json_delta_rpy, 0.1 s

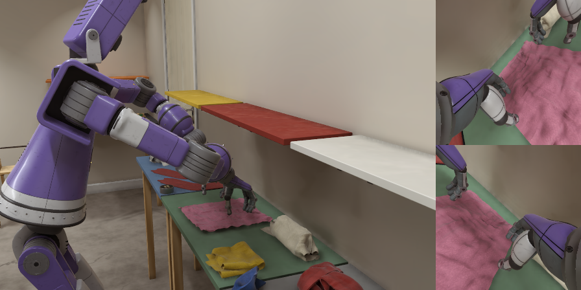R 521 21 62, -3 0 -100, 98 21 -3, 52, tips 15 13 125, 21 80 125, 4 80 125, -13 81 122. L 497 222 61, -17 6 -98, -94 29 18, 52, tips 15 -13 124, 21 -80 125, 4 -80 125, -13 -80 121. Base. Camera 17 -1287 605, 31 93 -22, 95 -32 -2

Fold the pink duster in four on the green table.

{"right": {"position": {"x": -0.3, "y": 0.8, "z": -3.4}, "rotation": {"roll": 0.1, "pitch": 0.2, "yaw": -3.5}, "grip": 0.55}, "left": {"position": {"x": 0.7, "y": 1.9, "z": -3.3}, "rotation": {"roll": -0.5, "pitch": -1.9, "yaw": 3.0}}}
